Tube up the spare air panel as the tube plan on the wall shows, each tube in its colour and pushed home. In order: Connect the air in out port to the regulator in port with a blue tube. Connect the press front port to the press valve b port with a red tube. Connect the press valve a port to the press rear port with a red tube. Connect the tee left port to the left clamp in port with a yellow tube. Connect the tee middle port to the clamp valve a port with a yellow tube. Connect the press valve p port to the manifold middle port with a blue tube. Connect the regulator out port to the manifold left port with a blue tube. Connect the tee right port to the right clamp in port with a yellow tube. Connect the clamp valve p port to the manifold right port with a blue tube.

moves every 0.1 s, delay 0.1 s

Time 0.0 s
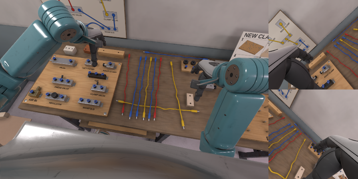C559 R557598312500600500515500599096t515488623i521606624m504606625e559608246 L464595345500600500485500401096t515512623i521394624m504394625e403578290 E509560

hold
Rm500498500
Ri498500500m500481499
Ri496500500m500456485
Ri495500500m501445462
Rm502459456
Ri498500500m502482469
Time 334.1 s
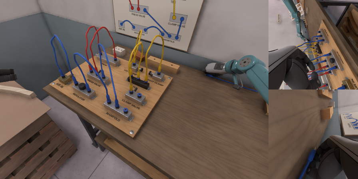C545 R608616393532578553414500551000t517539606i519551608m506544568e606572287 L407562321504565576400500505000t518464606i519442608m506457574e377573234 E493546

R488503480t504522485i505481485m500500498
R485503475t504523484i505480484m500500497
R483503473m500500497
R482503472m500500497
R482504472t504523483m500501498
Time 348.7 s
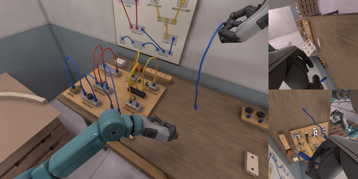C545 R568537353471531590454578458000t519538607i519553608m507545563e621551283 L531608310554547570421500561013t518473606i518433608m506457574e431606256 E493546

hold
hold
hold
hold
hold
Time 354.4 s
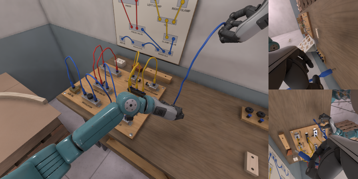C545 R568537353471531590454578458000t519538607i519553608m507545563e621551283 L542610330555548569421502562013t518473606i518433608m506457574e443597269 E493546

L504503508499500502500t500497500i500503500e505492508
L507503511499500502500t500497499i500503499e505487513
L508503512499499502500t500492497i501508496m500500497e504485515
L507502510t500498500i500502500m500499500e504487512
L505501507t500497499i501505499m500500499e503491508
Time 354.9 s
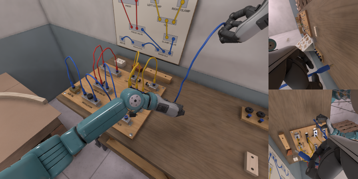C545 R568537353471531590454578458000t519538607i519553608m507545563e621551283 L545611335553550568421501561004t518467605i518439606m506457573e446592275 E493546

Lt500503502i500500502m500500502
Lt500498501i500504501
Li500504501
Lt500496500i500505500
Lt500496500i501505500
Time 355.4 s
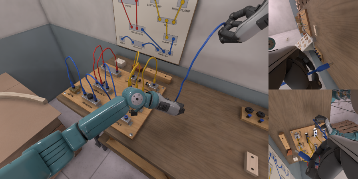C545 R568537353471531590454578458000t519538607i519553608m507545563e621551283 L545611336553550568421501561001t518466606i518443608m506457574e446591276 E493546

Li501505500
Li501505500
Lt500497500i501505499
Lt500496499i501506498
Lt501491495i502510494m500500499
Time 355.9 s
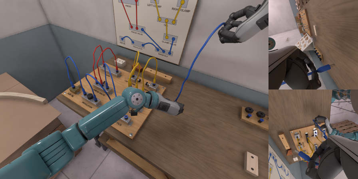C545 R568537353471531590454578458000t519538607i519553608m507545563e621551283 L545612336553550568421501561000t518464608i520447609m506457574e446591276 E493546

Lt502482488i503518486m500500497
L500499500t504475482i506523480
L499494501m500500497
L498487501501499500500m500500497e492492507
L496476500501497500500m500500497e487486512
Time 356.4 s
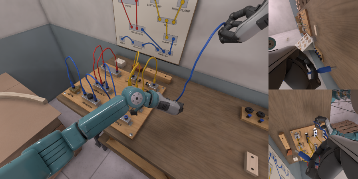C545 R568537353471531590454578458000t519538607i519553608m507545563e621551283 L545610336553550568421501561000t518462606i519448608m507457571e446591276 E493546

R499500500 L495465500500495500500m500500497
R495501500499501501500 L493452500500494500500m500500497
R489503499498501503500 L490444500500493500500m500500497
R480505499496502507500 L485444501500493500500m500500497
R470508499494503511500 L479449502500492500500m500500497
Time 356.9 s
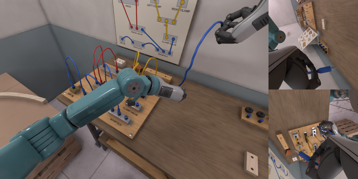C545 R565538353471532590451576457000t519538607i519553608m507545563e621551284 L541588337546550574415500552000t518462606i519448608m507456566e440583282 E493546

R459510499491505514500 L469459504501492500500m500499498
R450512499489506517500 L460470505501492500500m500499498
R444514498489506519500 L449481505501492500500
R443516498489506520500 L442487506500492500500
R445518498488507520500t501513492i503487491 L439491506500492500500e457502486
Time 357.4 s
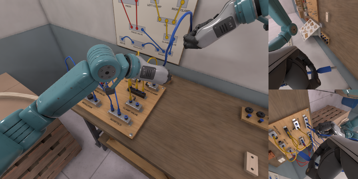C545 R540545352469539587429551452000t519538607i519553608m507545563e612558291 L520570339534549580408500539000t518462606i519448608m507455563e428577284 E493546

R448520498488506520500t501512493i503488492 L438492507500492500500e457501483
R452524498489506519500t501515491i503486490 L437493507501492500500e457499481
R457526498490506518500t501513492i503487491 L436492507501492500500e457496479
R465526498491505515500t501512493i503488492 L437492507500492500500e460494477
R473522499493504512500 L440492507500493500500
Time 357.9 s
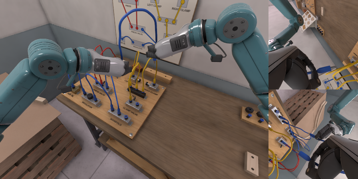C545 R515557351465546582412513454000t519538607i519553608m507545563e600571295 L486566342523548585403500526000t518462606i519448608m507455563e405577275 E493546

R482516499496503508500 L449493505501494500500
R489511499497501505500 L459495504501494500500
R495506500499500503500 L471496504500496500500
L482497503500498500500
L492499501
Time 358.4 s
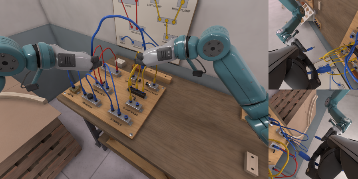C545 R508563350462547580410500457000t519538607i519553608m507545563e595580293 L463563344515547587401500517000t518462606i519448608m507455563e390573264 E493546

L497500500500499501500
hold
hold
hold
hold
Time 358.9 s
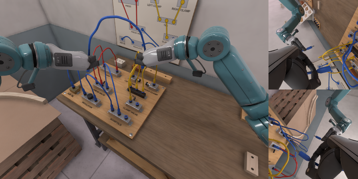C545 R508563350462547580410500457000t519538607i519552608m507545563e595579293 L462563344514547587401499516000t518462606i519448608m507455563e390573263 E493546

L501500501
hold
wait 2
B499501499
B492504492
B478510481
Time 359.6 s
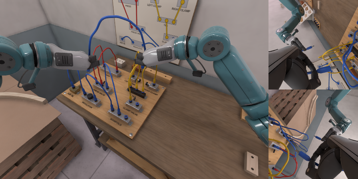C545 R508563350462547580410500457000t519538607i519552608m507545563e595579293 L463563344514547587401499516000t518462606i519448608m507455563e390573264 E493546

R500498497 B464517469
B455521461
B453522458
B457521462
B468516471
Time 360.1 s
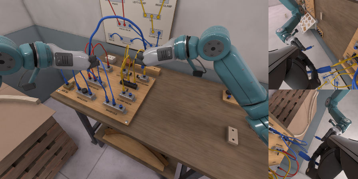C545 R508563350462547580410500457000t519538607i519552608m507545563e595579290 L463563344514547587401499516000t518462606i519448608m507455563e390573263 E493546

B482509484
L500501503
hold
hold
hold
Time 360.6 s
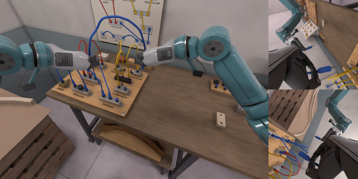C545 R508563350462547580410500457000t519538607i519552608m507545563e595579293 L463563344514547587401499516000t518462606i519448608m507455563e390573263 E493546

hold
hold
hold
R497505500500501500500 L499506502500498499500
R494511500501502499500 L497512503501495498500
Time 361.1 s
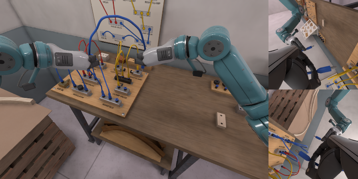C545 R508563350462547580410500457000t519538607i519552608m507545563e595580293 L463563344513547587401499516000t518462606i519448608m507455563e390573263 E493546

R488522501501504498500 L495524506501491496500
R484531503502506497500 L493534509502488494500
R479540506502507497500 L491544512503484492500
R477544511502508496500 L490550515503481491500
R477544518503509496500t501513492i503487491 L489553516503480490500
